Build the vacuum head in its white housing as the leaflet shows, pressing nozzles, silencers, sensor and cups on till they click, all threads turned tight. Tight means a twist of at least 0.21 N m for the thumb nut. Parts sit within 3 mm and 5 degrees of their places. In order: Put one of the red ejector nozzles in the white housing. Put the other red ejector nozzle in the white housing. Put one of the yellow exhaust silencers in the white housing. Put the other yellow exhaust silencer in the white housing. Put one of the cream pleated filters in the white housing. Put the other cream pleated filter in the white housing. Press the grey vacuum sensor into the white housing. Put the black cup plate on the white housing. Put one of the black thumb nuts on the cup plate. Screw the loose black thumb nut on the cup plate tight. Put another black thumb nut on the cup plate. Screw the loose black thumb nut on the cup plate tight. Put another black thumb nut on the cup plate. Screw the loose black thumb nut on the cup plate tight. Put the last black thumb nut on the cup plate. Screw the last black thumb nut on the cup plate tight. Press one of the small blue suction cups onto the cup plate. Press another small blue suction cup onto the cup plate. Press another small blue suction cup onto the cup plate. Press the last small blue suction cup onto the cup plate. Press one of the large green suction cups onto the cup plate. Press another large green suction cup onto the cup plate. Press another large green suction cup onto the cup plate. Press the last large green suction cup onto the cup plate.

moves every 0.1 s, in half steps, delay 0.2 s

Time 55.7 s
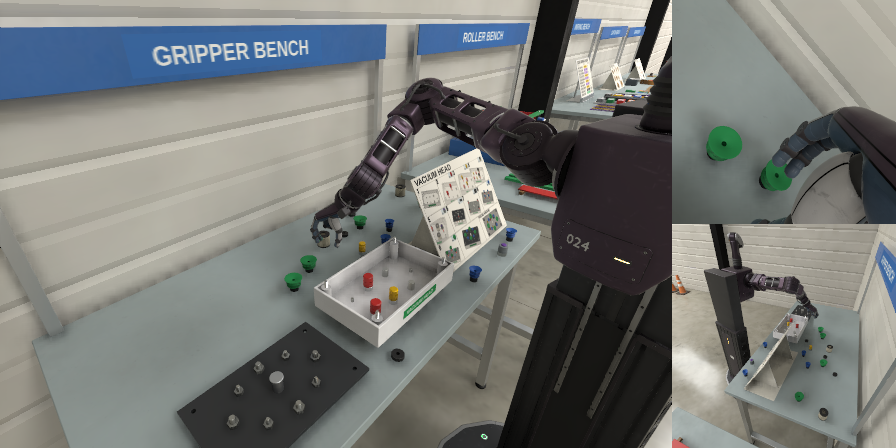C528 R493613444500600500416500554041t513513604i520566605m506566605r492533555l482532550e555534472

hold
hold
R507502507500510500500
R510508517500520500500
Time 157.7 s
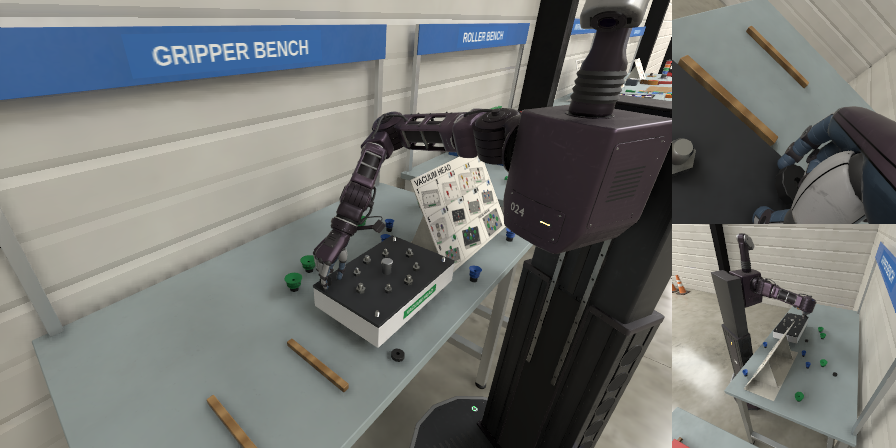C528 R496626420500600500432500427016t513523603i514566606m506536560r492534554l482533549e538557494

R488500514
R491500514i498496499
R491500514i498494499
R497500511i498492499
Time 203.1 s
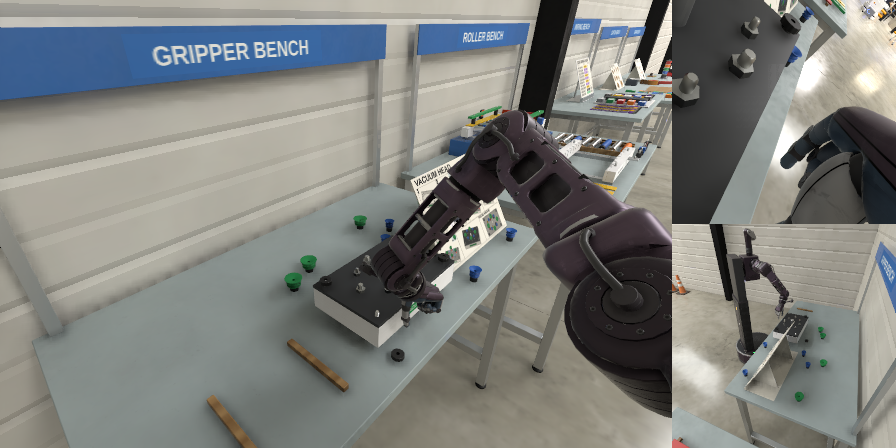C528 R539632392500600501578499563033t512508604i513570605m505537562r491534555l482533550e564535372

R470516484500496500500
R488506492
hold
hold
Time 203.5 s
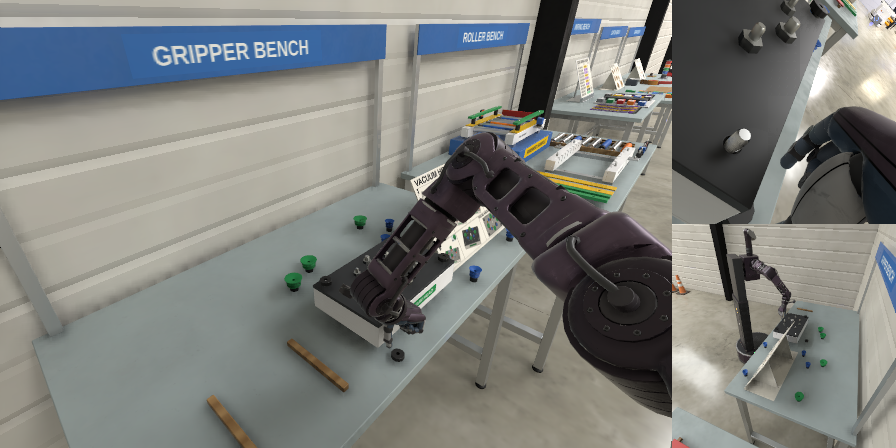C528 R531638386501600501575499566033t512508604i513570605m505537562r491534555l482533550e555542373

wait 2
R500498500
R499498502
hold
R500500500
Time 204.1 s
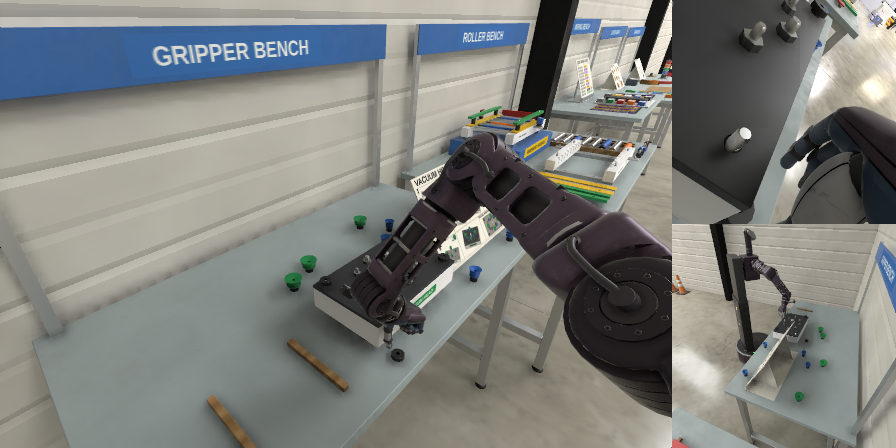C528 R531638386500600501575499566033t512508604i513570605m505537562r491534555l482533550e555542373

hold
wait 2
R501526496499500502500t500505500i500495500
R501552496
R501560496t500505500i500495500
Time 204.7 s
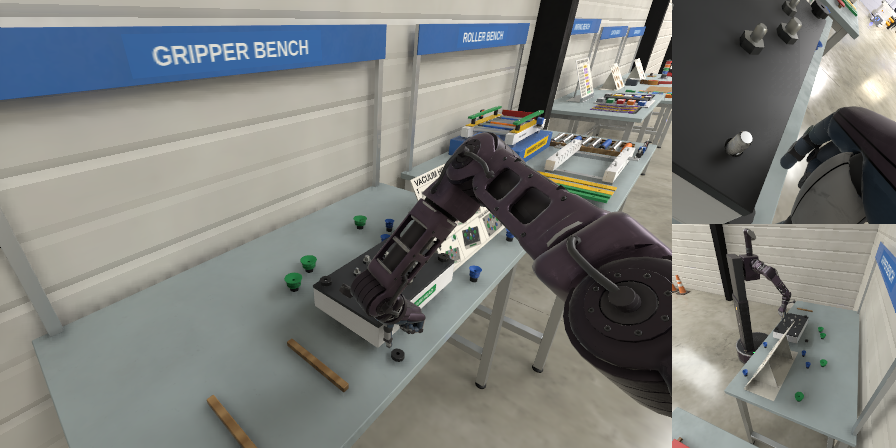C528 R531638386500600501575499566033t512508604i513570605m505537562r491534555l482533550e555542373

R502552497t500504500i500495500
R502534497t500504500i500495500
R501518498t500504500i500495500
Rt500504500i500495500
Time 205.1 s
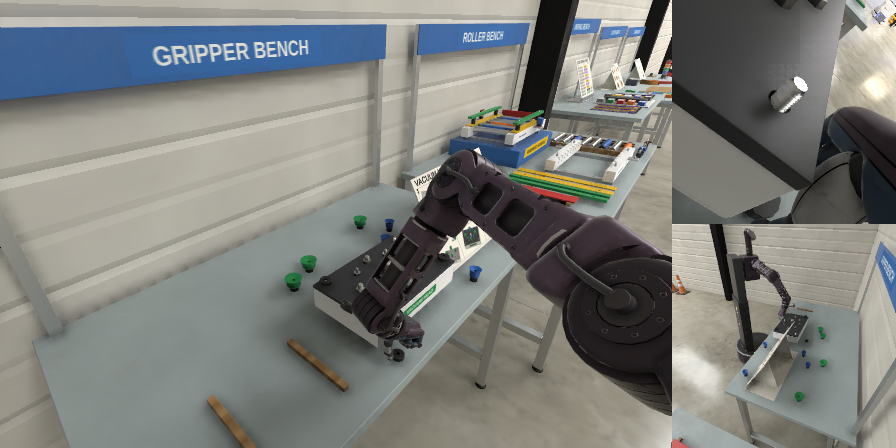C528 R531649386500600500575500566025t513513604i513565605m505537562r491534555l482533550e550549372

R499502497t500504500i500495500
Rt500504500i500495500
Rt500504500i500495500
Rt500502499i500497499
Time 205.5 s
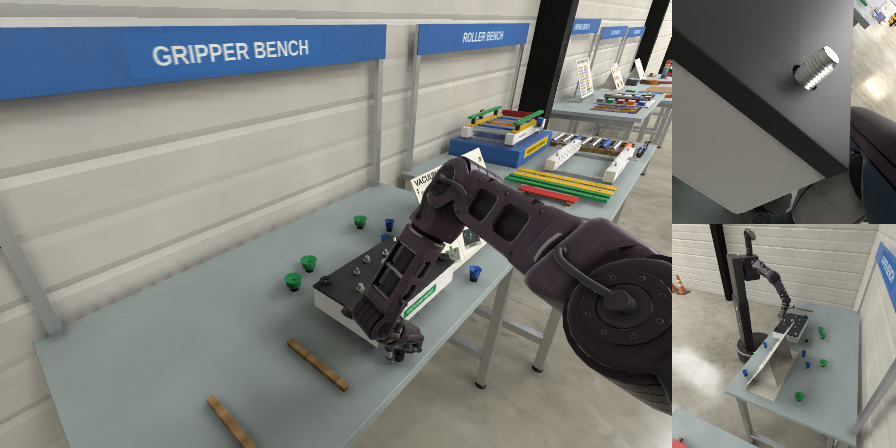C528 R531651386500600500575500566017t513518605i513559605m505537562r491534555l482533550e549551372

Rt500506499i501493498m500500499r500500499l500500499
Rt501511498i502489497m500500497r500500497l500500498
R499486497500498500500t501512497i502489497
R502462494500494500500t501513497i501488497m500500497l501500498
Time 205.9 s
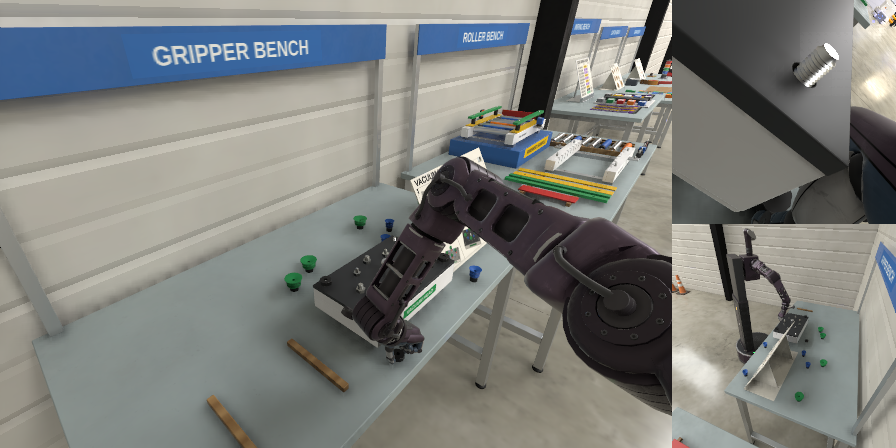C528 R531651386500600500575500566016t513519604i513557605m505537562r491534555l482533550e549551372

R507442490500484500500m500500497r500500498l501500498
R514436483500474500500r500500498
R513438480500466500500m500500497r500500498l500500498
R509446482500462500500
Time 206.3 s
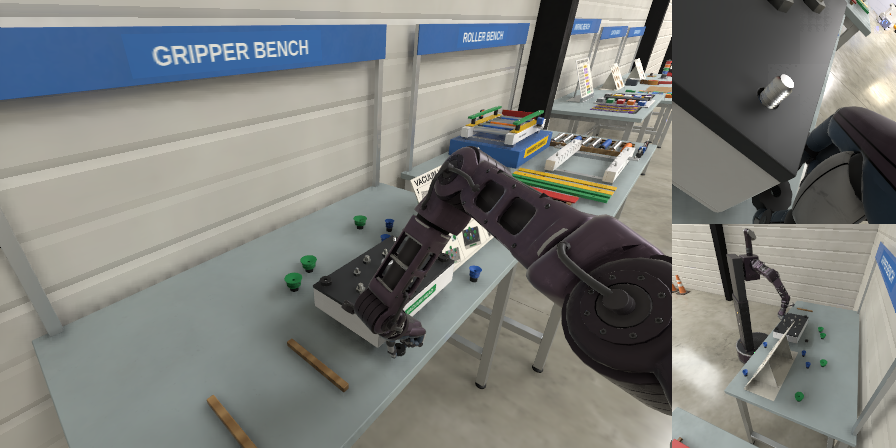C528 R532645385500600500572500570014t513520604i513556605m505537558r492534552l483533547e552546372

R503452488500462500500m500500498r500500498l500500498
R500458493501462498500m500500498r500500498e535466494
R498462496501462498500
R494462498500462500500
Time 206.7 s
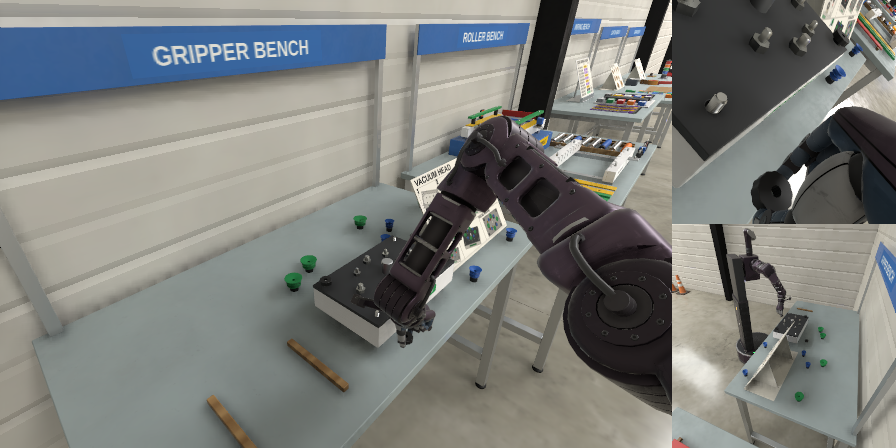C528 R534633382499600500551500586014t513520604i512556605m506537555r492534550l482533545e560535372

R492464502500462500500m500501499r500501499l500501499
R489468502500462500500
R487472506500462500500
R484474509500462500500
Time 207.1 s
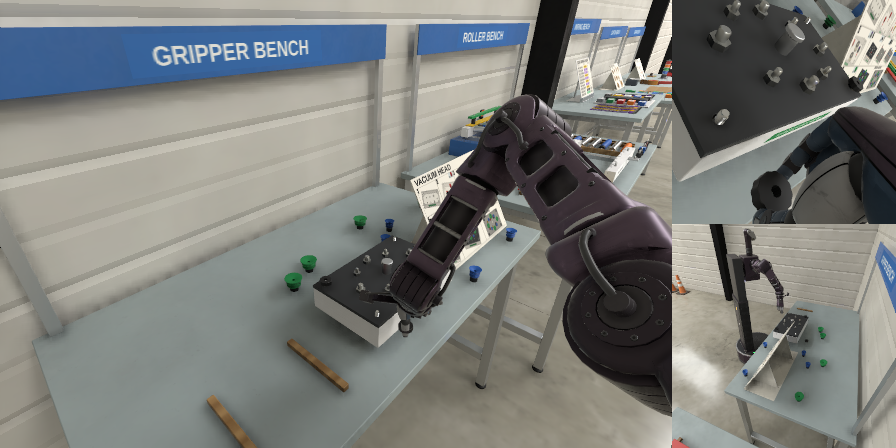C528 R533625382500600500522500597014t513520604i512556605m506537554r492534549l482534544e567527370

R481476511500464500500m500500499r500501499l500501499
R478478514500462500500
R478480514500462500500
R478480514500462500500
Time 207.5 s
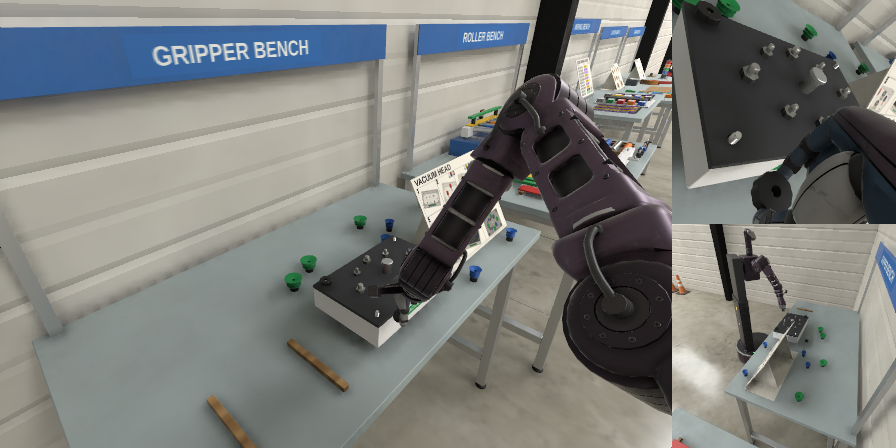C528 R530620384500600500499500600014t513520604i512556605m506538553r492534548l482534543e570522368

R477480513500462500500r499501499
R476480515500462500500
R477482516500464500500
R477482516500464500500e513492494
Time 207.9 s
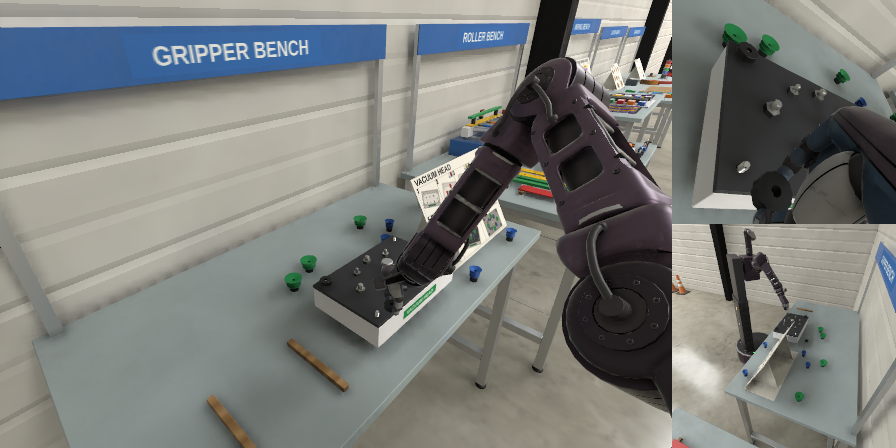C528 R525616388501600500468500595014t513520604i512556605m506538552r492536547l482535542e572517365

R479484513499466502500e519500496
R483486511499472502500e518504498
R488490507500482500500e513504499
R492494502500490500500e504504501
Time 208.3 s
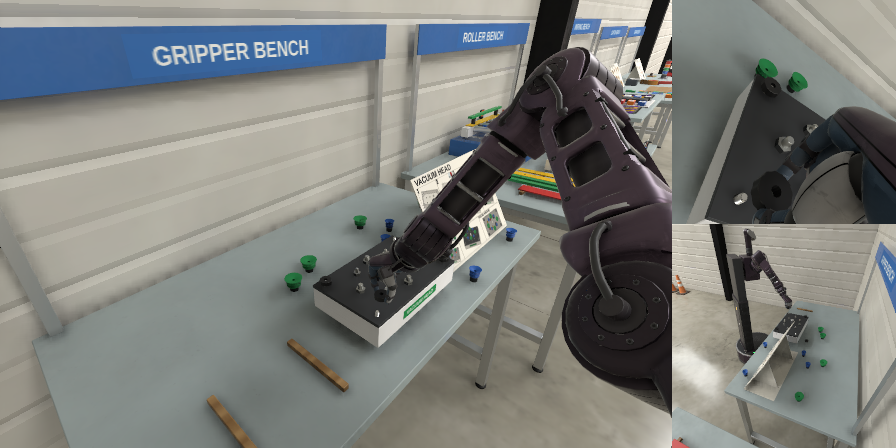C528 R521613391500600500446500584014t513520604i512556605m506538552r491536547l482535542e575516364

hold
hold
hold
hold
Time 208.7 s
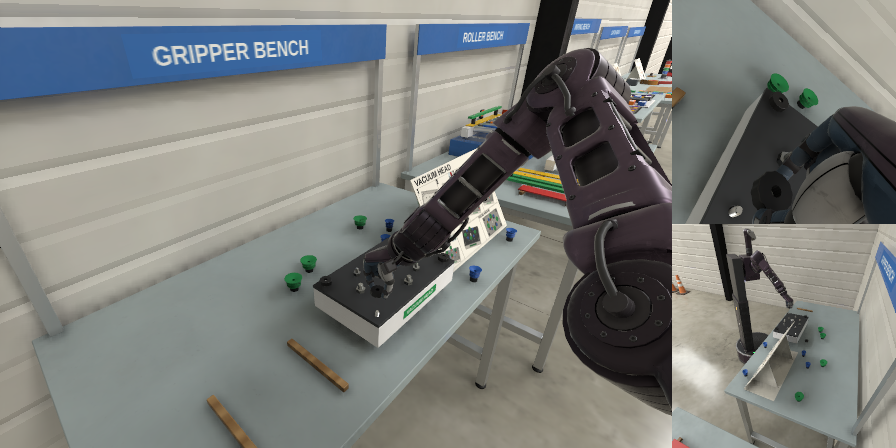C528 R519612392500600500440501580014t513520604i512556605m506538552r491536547l482535542e576516364

R500522500
R501542503e508548517
R499548502
R500540500
R501528496
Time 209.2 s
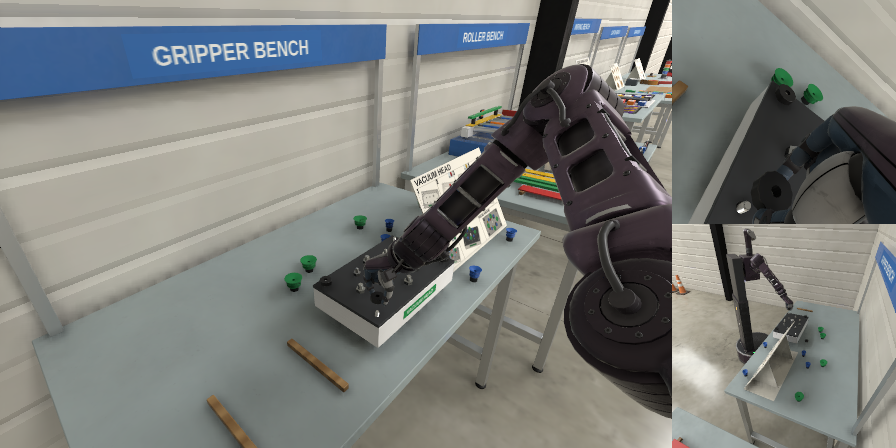C528 R519617393500600499440501580014t513520604i512556605m506538552r491536547l482535542e576520366

R499518494e506524506
R499514497
R500510500
R498506499
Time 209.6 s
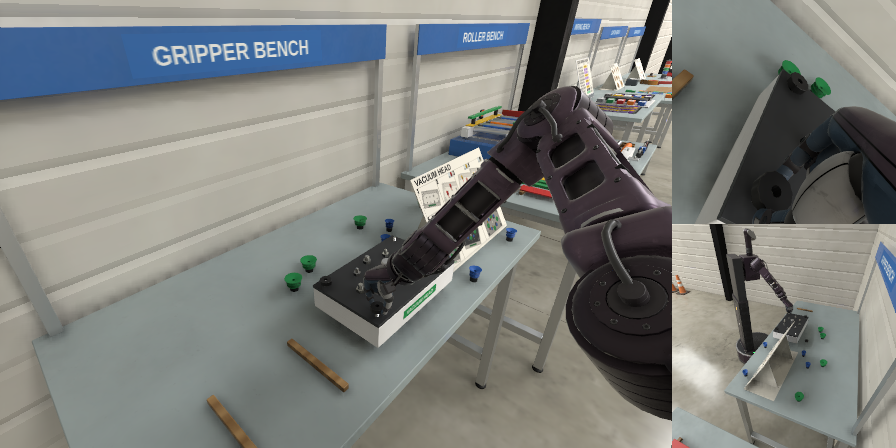C528 R519623393500600499440501580014t513520604i512556605m506538552r491536547l482535542e577527368

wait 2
Rt501509498i502491498
Rt500503499i500497499
Rt500499500i500501500
Rt500497500i500503500
Rt500495500i500505500
Rt500495500i500508500m500499504r500499503l500499503
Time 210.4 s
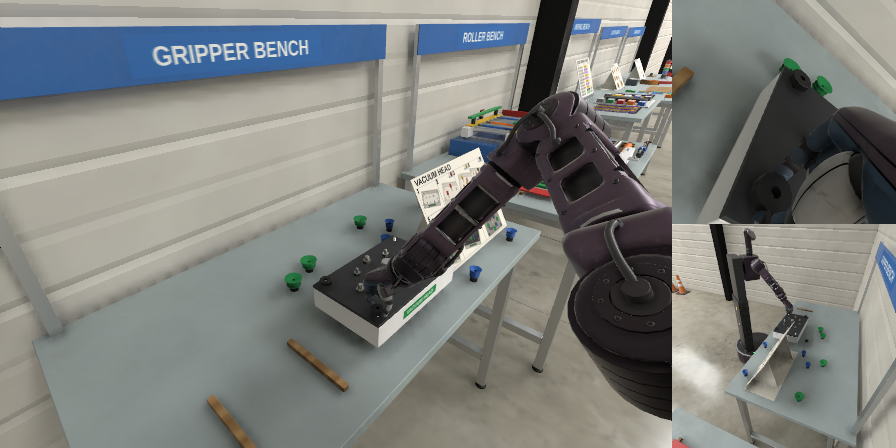C528 R520624393500600500440500580016t512518604i512556605m506538552r491536547l482535542e577528368

Rt500497500i500506500m500499505
Rt501500500i500503500r500498506l501498505
R501500496m500500505l500499502
R507502486t500501500m500500505r500500503
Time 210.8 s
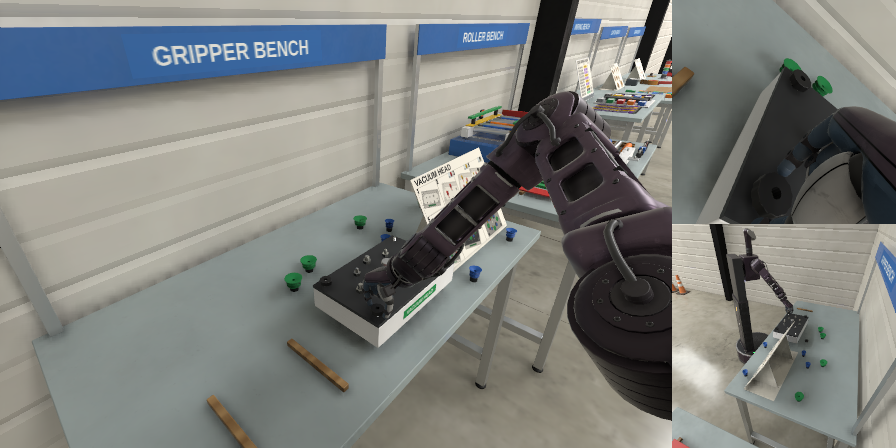C528 R520624393500600499440501580024t512513604i512564605m506537555r491535549l481534544e577528368

R516502477r500500503l500500501e529514496
R529500481502500501500r500500502e543514490
R542500487m500500501e550512486
R540500483i500493500r500500501l501500501e546512485
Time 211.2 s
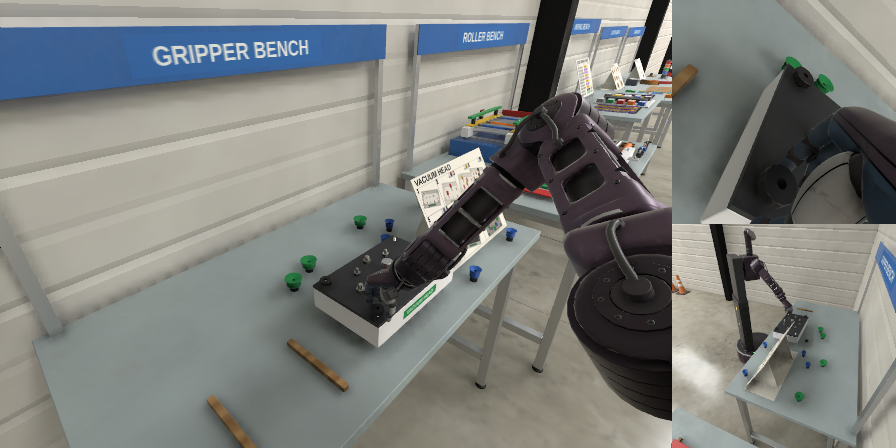C528 R521625391500600500440500580024t513514604i512566605m506536561r491534553l481533547e579529368

R525500473i501490500l501500501e539516488
R501500469i502489499l501500501e522518496
R477500470i502491499l500500502e499518504
R458500479e475518512
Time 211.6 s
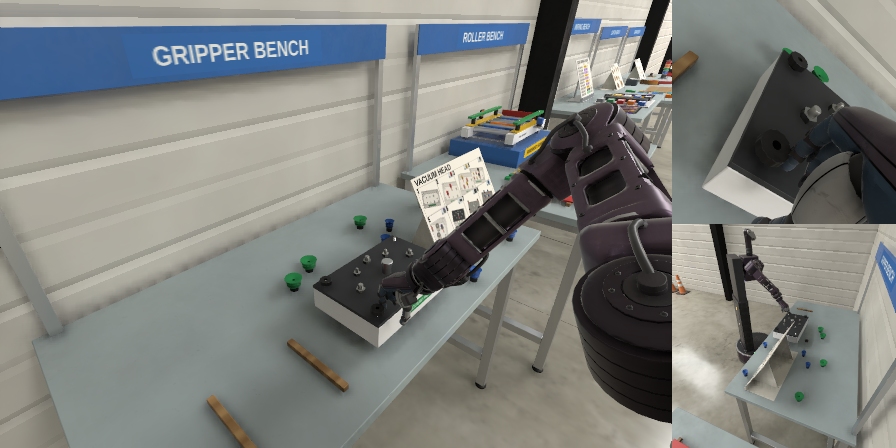C528 R529625387500600500441499581024t512514604i511566605m506536562r491534555l482533548e590533365

R448502492
R455502511i501506501
R470502523i500510502
R498502528i499511502
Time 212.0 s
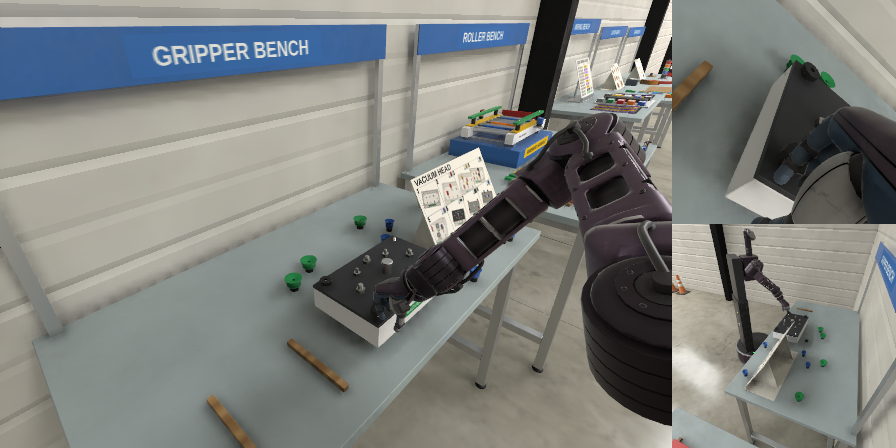C528 R521625384500600500440500580018t512514604i514554603m506536562r491534555l482533550e585536367

R521500526i499510501
R540498515
R548500503
R542500487i498495500
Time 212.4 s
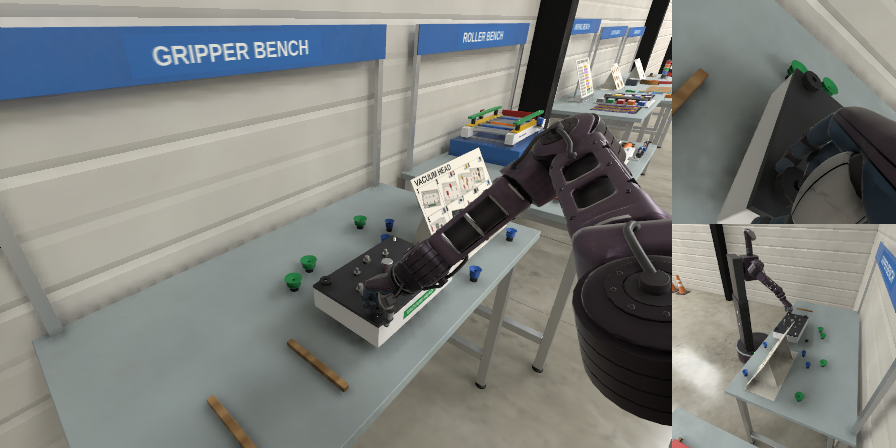C528 R520625389500600500440500580024t512515604i514566606m506536562r491534555l482533550e584535367

R527500475i499491500
R501498469i500489500
R478500468i501489500
R457500478i502491500
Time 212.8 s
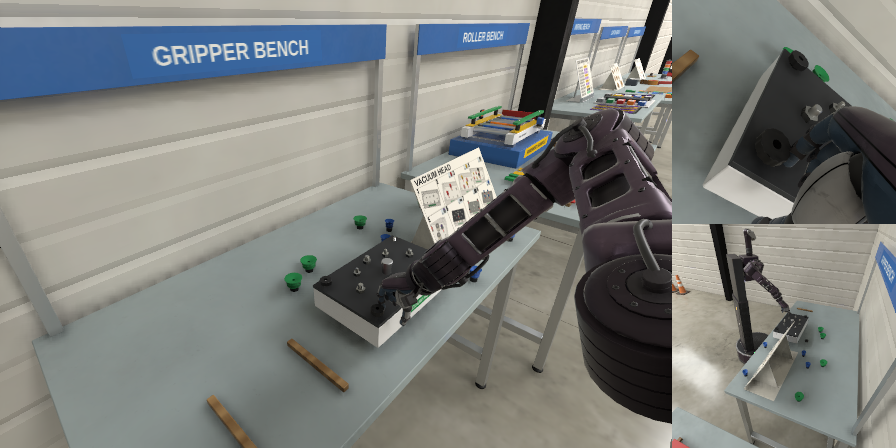C528 R528625388500600500441500580027t512514604i511572605m506536562r491534555l482533550e590534365

R445500489
R451502508
R468504522i500508501
R497502529i499510501
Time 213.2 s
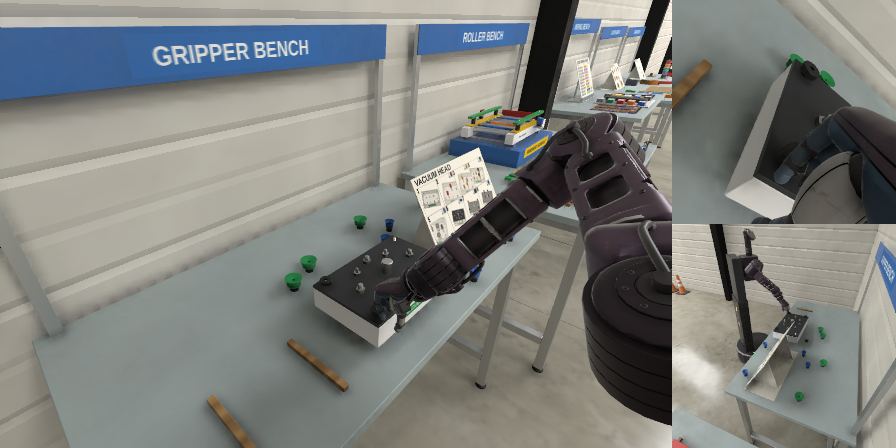C528 R523625384500600500441500581018t512514604i513554604m506536562r491534555l482533550e586535367

R521500526i499509501e513496494
R540498515i499507501e529494488
R551498503e536492486
R544500488i498495500e533496486
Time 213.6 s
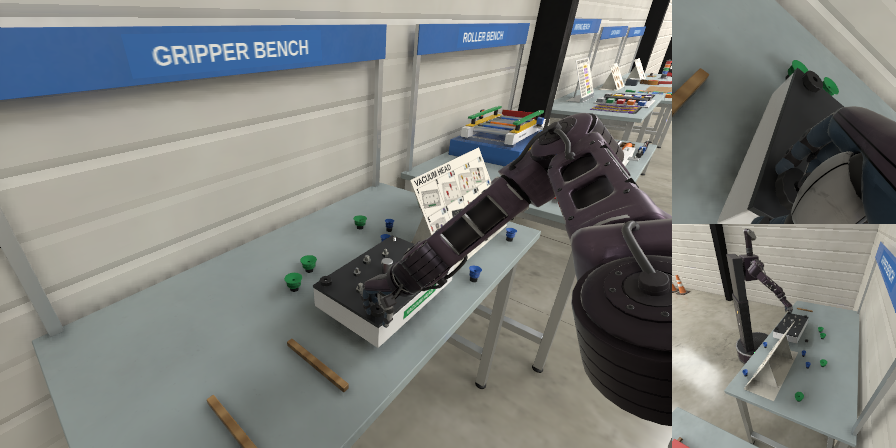C528 R520625389500600500440500580024t512515604i514565606m506536562r491534555l482533550e584535368

R527500475i499491499
R502500468i500489499
R477498470i501492499
R458500479i502494500
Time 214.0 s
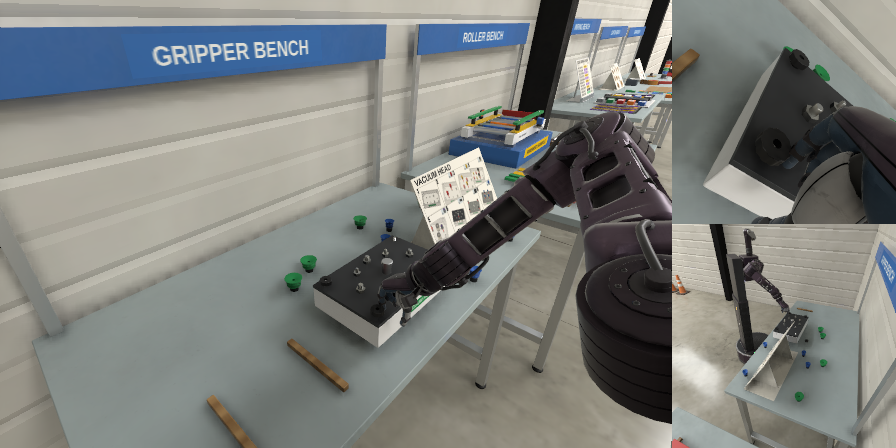C528 R528626388500600500441500580026t512514604i511569606m506536562r491534555l482533550e591535365

R446502491
R451502508i500505501
R470504523i500509501
R497502529i499510501
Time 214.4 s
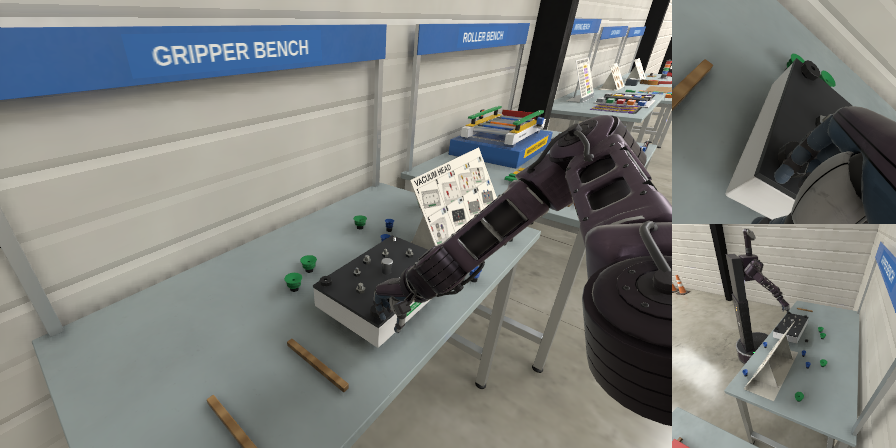C528 R523625384499600500441499581018t512514604i513554604m506536562r491534555l482533550e587536367

R521500526i499509501
R540498515i499506501
R550498505i498502500
R544500488i498495500
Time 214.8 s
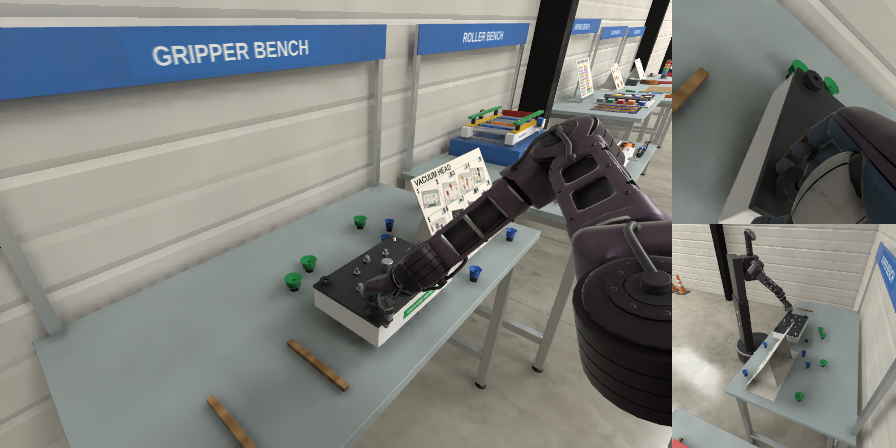C528 R521626389500600500440500580026t512515604i514569606m506536562r491534555l482533550e586535367

R527500475i499491500
R502500468i501490500
R477500470i501493499
R457500481i502493499
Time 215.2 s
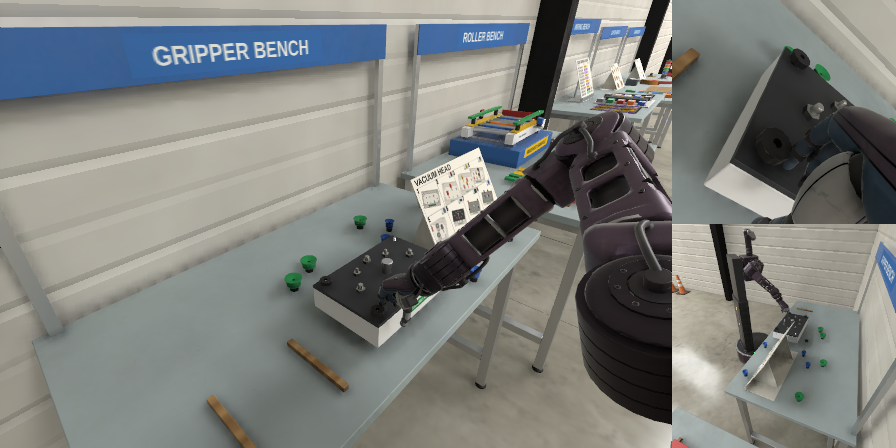C528 R528626388500600500441500580026t512514604i511569605m506536562r491534555l482533550e591535365

R445500492
R453502509i501505501e467514514
R470504523i500509502
R497502529i499511502
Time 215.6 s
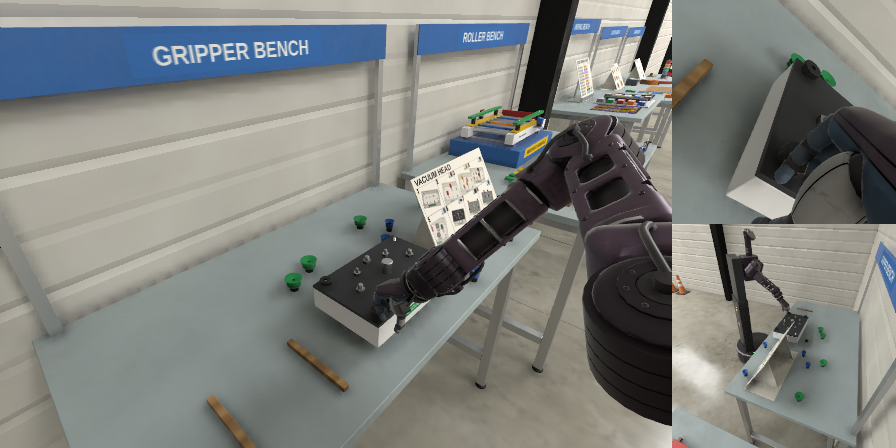C528 R523625384499600500441500581018t512514604i513554603m506536562r491534555l482533550e587536367

R519500525i499509501
R520498513i499506501
Ri498502500
Ri498497500
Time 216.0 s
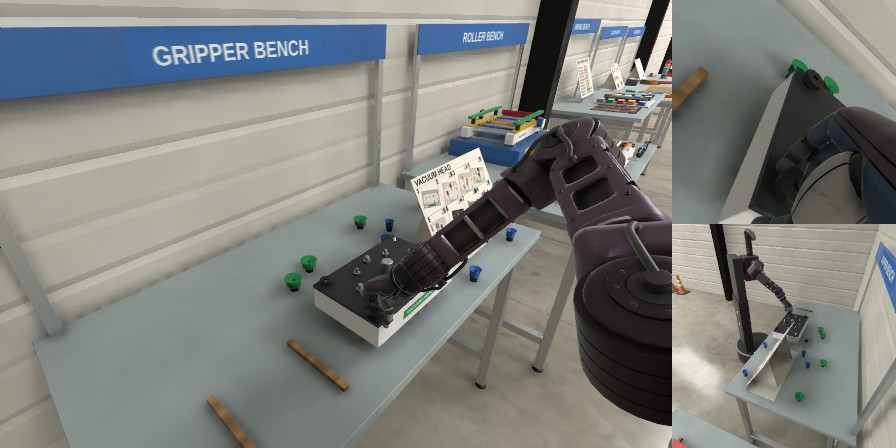C528 R520626389500600500440500580024t512515604i514566606m506536562r491534555l482533550e585536367

R503500499i498495500
Ri499494500
Ri499493499
Ri500491499
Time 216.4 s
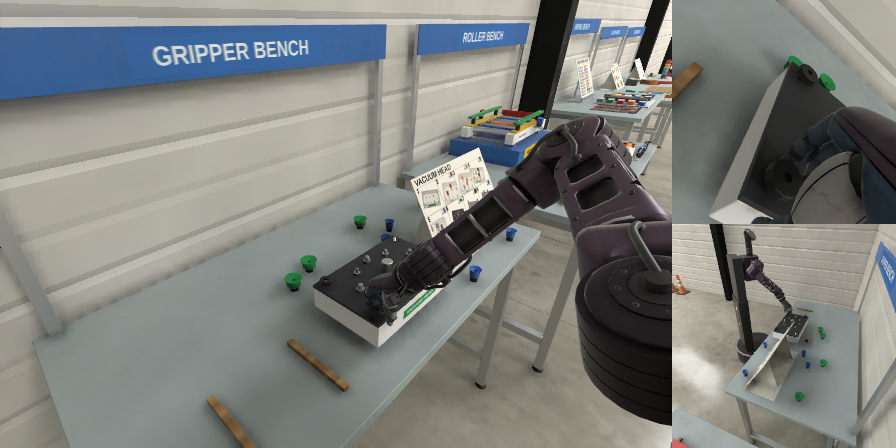C528 R521626390500600500440500580027t512514604i512571606m506536562r491534555l482533550e586536367

Ri500490499
Ri501490499
R505498496i501489499
R508498498i501488499
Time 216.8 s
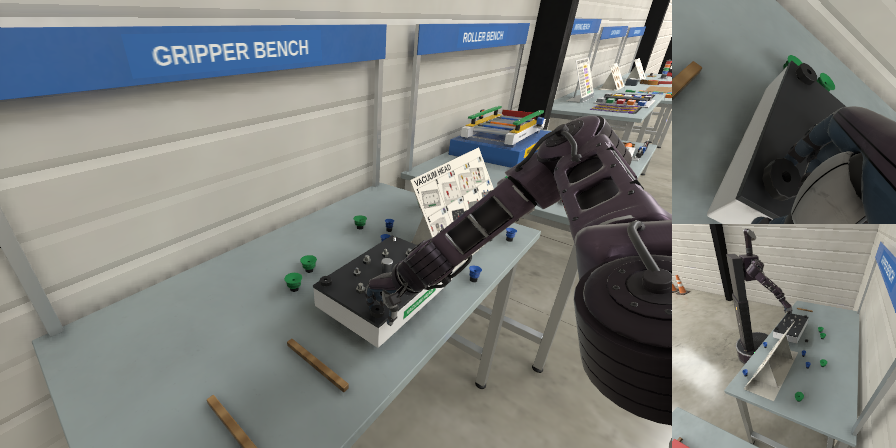C528 R521626390500600500440500580026t512514604i512569605m506536562r491534555l482533550e586536367

R513500499
R516500498i501487499
R515498496i501486498
R513498494i501486498
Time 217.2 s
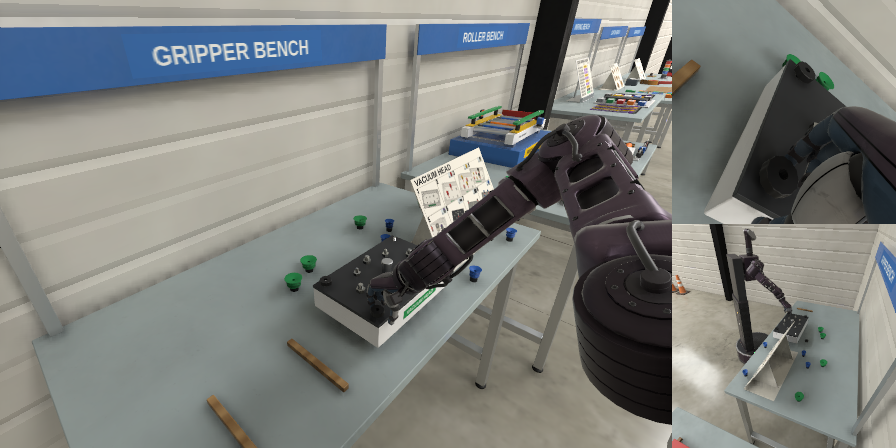C528 R522626391500600500440500580026t512514604i512569605m506536562r491534555l482533550e586536367

R511498491i502486498
R509498489
R506498487
R503500485i502493499
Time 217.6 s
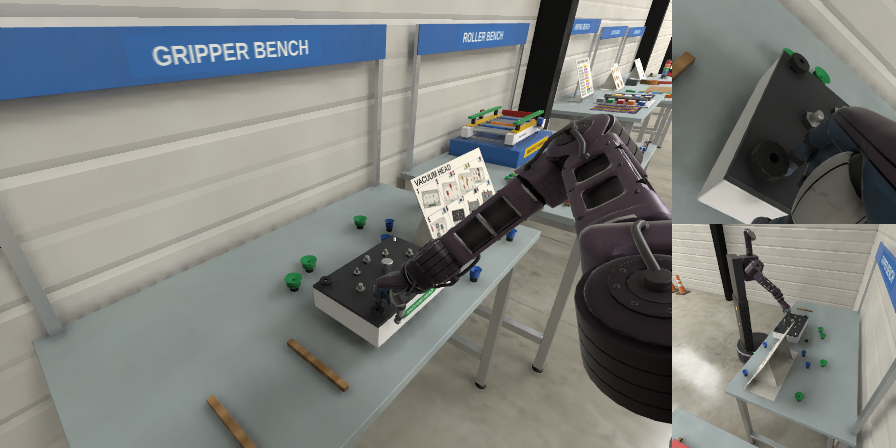C528 R526626391500600500441500581023t512514604i512563605m506536562r491534555l482533550e588535366

R501500484i502496500
R499500483i501499500
R497500483i501501501
R495500482i501502501
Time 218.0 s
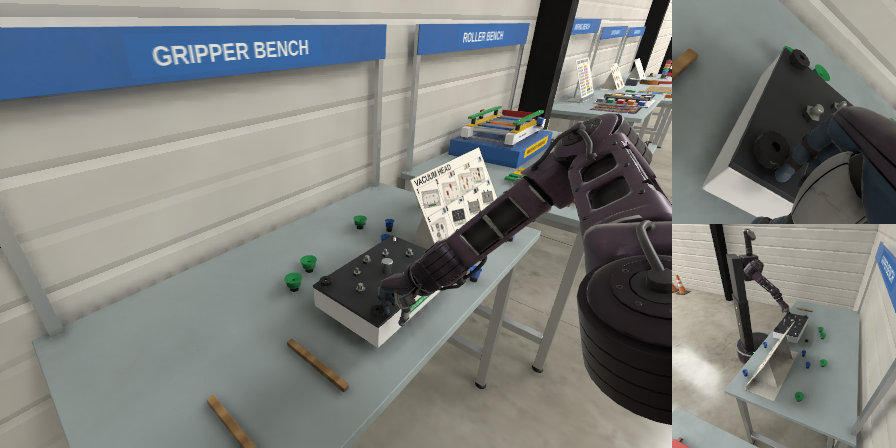C528 R527626389500600500441500581019t512515604i513556604m506536562r491534555l482533550e590535365

R492500483i501503501
R488502485i501504501
R486502486i501505501
R486502486i501507501
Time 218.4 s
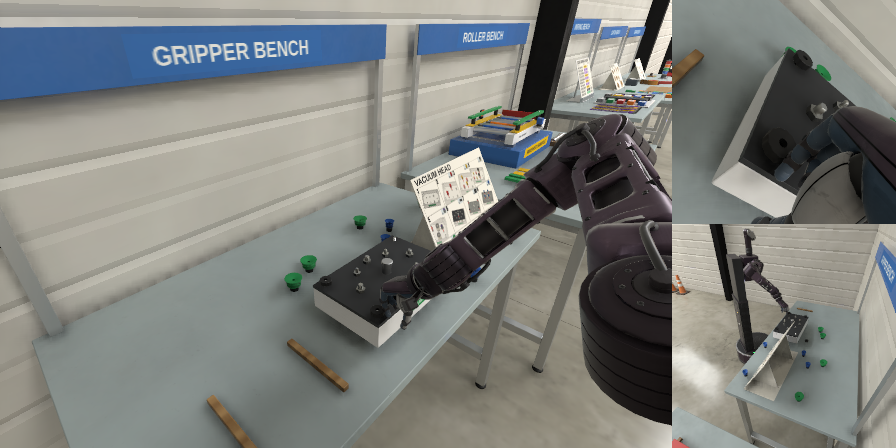C528 R528626386500600500441500581020t512515604i513557605m506536562r491534555l482533550e591535365

R483502489i501508500
R481502492i500509500
R480502494i500511500
R482502495i500513501
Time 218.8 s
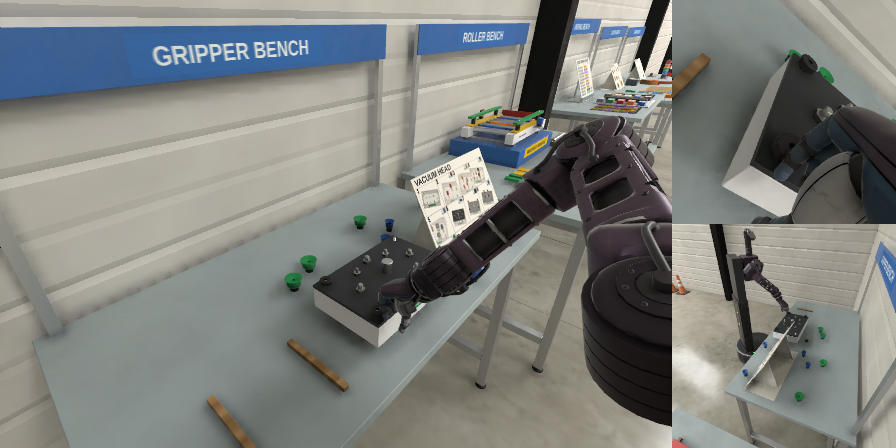C528 R526626384500600500441499581020t512515604i514557605m506536562r491534555l482533550e590536365

R484502499i499514501
R484502502i499514501
R485502504i499513501
R486502507i498513500
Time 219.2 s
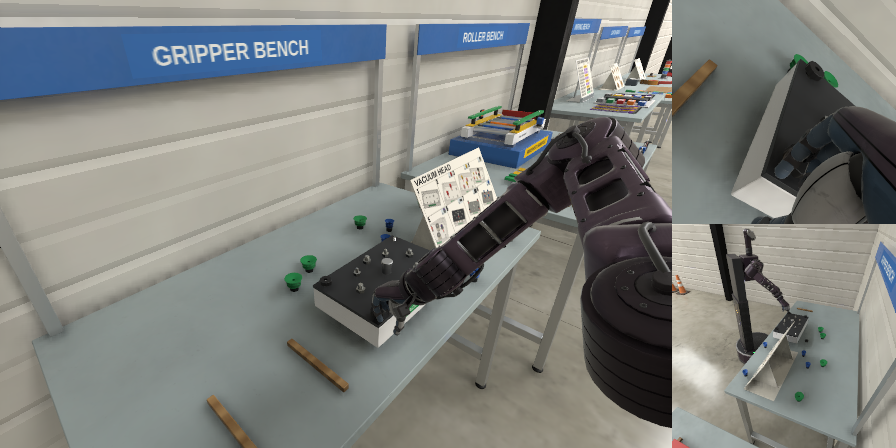C528 R523626383500600500440500580021t512515604i514560605m506536562r491534555l482533550e588537366

R488502511
R492500512
R495498511i498504500
R498498511i498502500
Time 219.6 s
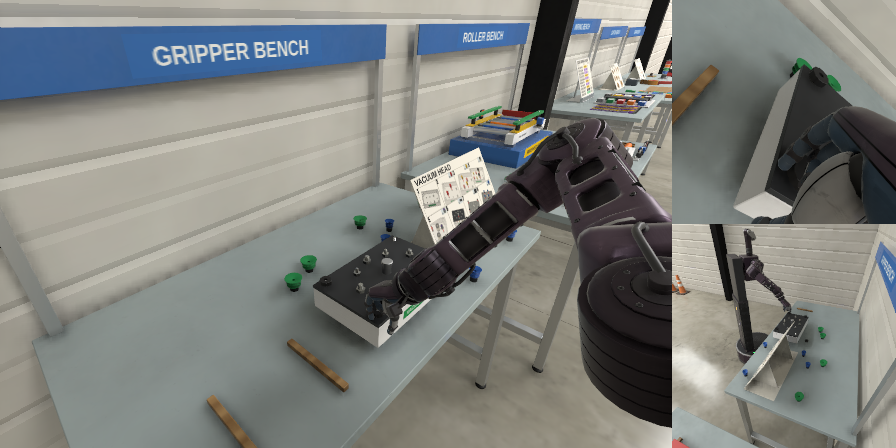C528 R520626384500600500440500580026t512515604i514569606m506536562r491534555l482533550e586537367

R499498512i498499500
R501500513i498497500
R504500512i498496500
R507500512i499495499
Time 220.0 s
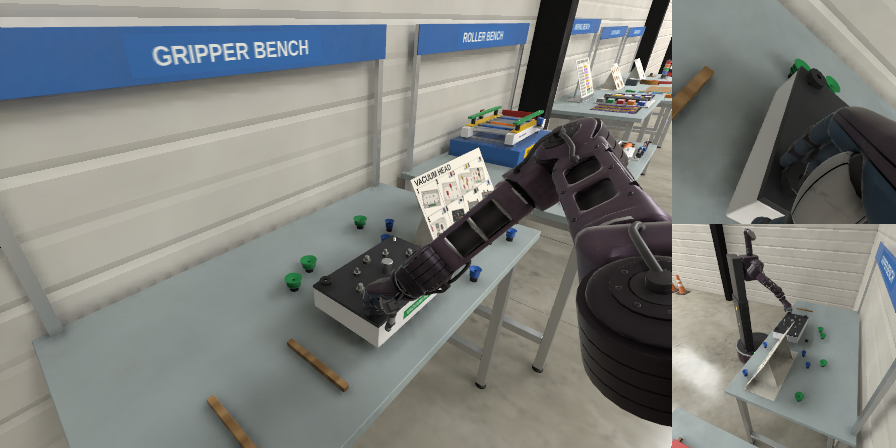C528 R520626386500600500440500580027t512514604i513571606m506536562r491534555l482533550e585537368

R511498509i499495499
R512498508i499494499
R513498506i499493500
R514500504i499491500e509504497
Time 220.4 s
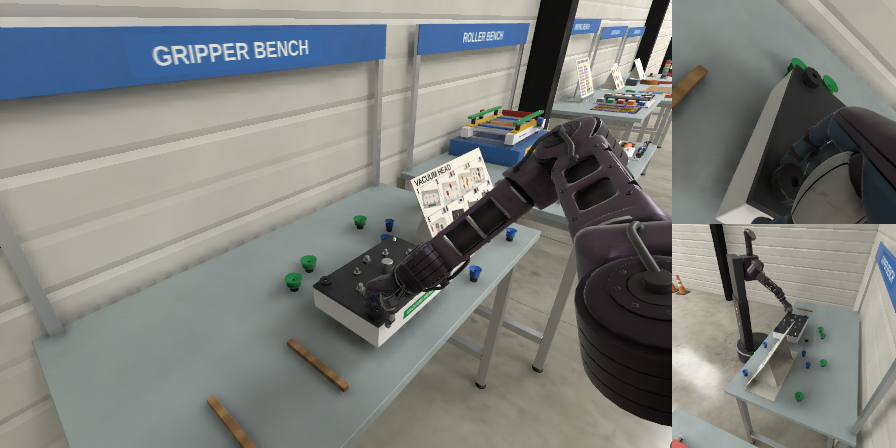C528 R520626389500600500440500580026t512514604i512570605m506536562r491534555l482533550e585536367

R515500503i500490500
R513498502i501489499
R516498498i501488499
R515500496i501487499
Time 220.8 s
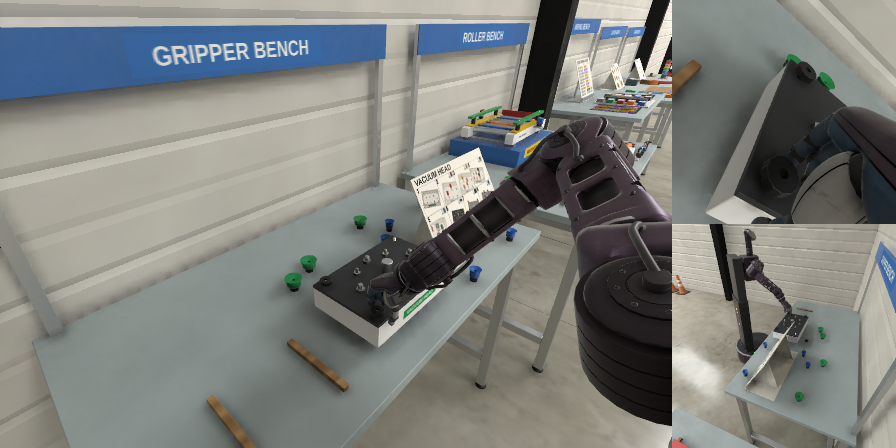C528 R522626390500600500440500580026t512514604i511570605m506536562r491534555l482533550e587536367

R516500494i501487499
R512498489i502488498
R509498487
R504500486
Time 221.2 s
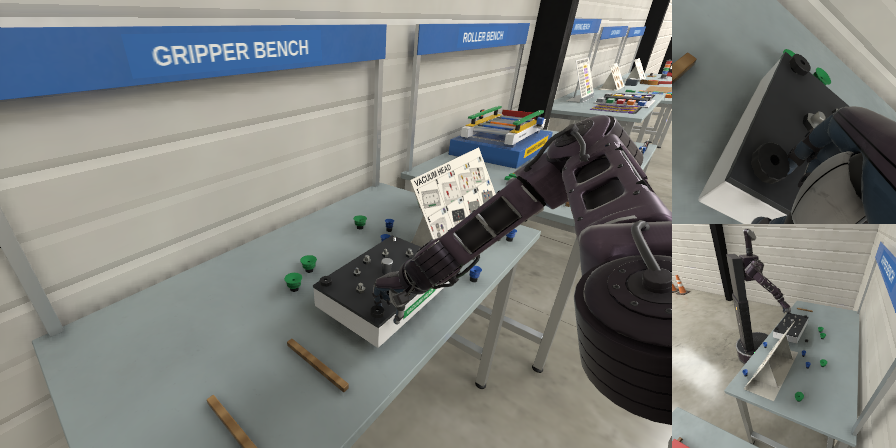C528 R525626391500600500441500580024t512514604i511565605m506536562r491534555l482533550e589536366

R501500484i502495500
R500500486i500503501
R497500486i501504501
R494500484i501504501
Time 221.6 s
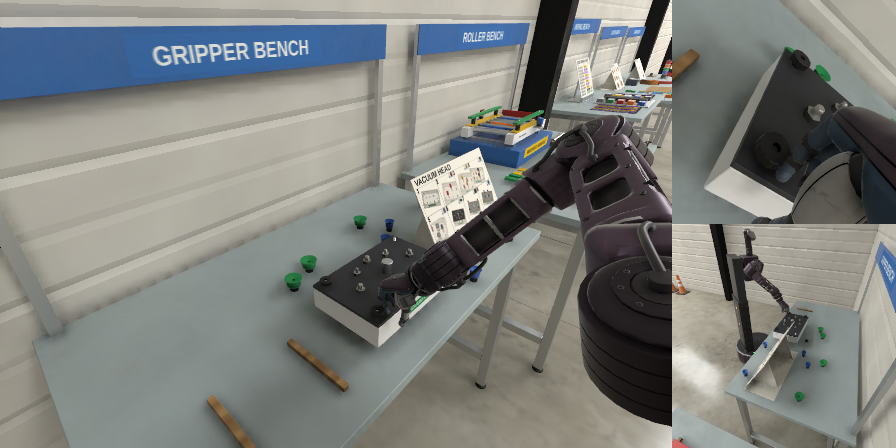C528 R527626389500600500441500581020t512514604i513557604m506536562r491534555l482533550e591536365

R492500483i501503501
R488500482
R483500482
R482500481i503499500
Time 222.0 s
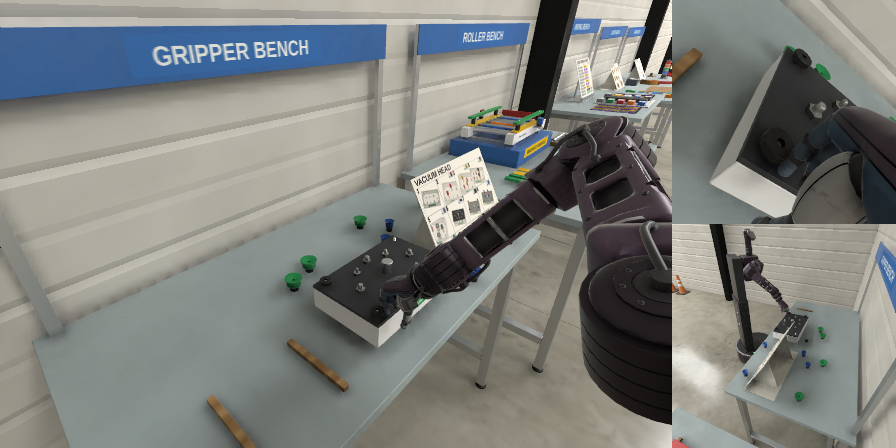C528 R528626387500600500441500581023t512515604i511564605m506536562r491534555l482533550e591536365

R497500498500500500500
hold
R496500499
hold
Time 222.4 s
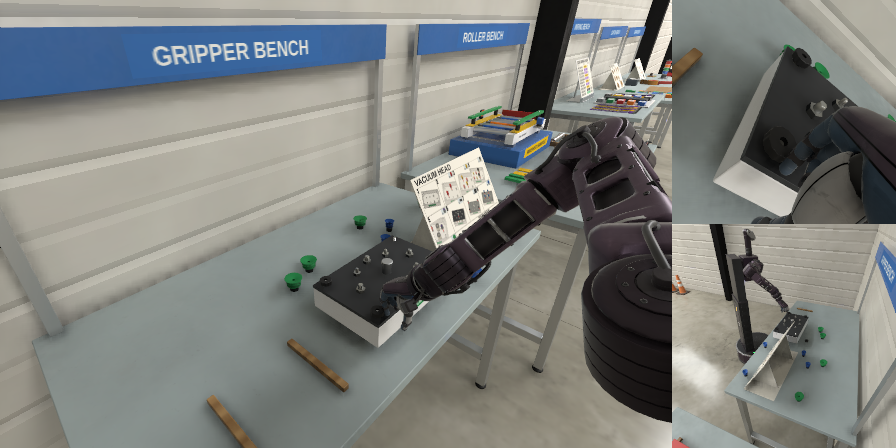C528 R528626387500600501443499582023t512515604i512564605m506536562r491534555l482533550e591536365

hold
Ri502500501
R494498487500494500500
R494496472498488499500
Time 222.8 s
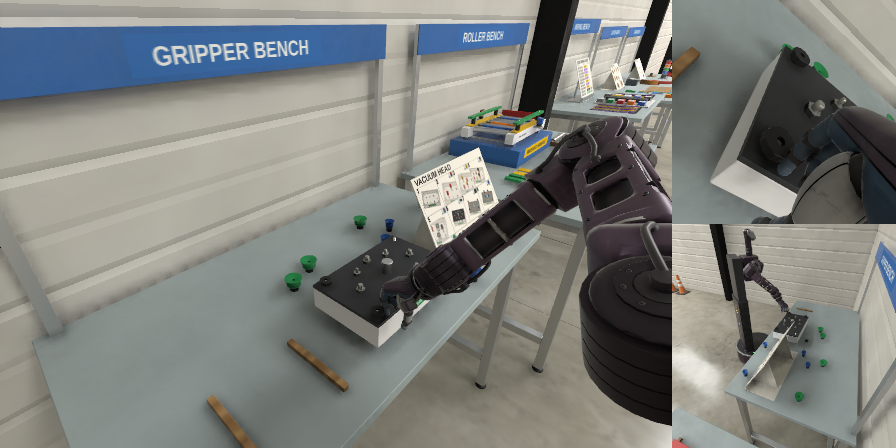C528 R528626387500600501443499582023t512514604i513563605m506536562r491534555l482533550e591536365

R482496466497482501500i502500500e507510497
R463498476500482500500e494516506
R456500494500482500500e475512512
R454500518500482500500i499500499e463498516
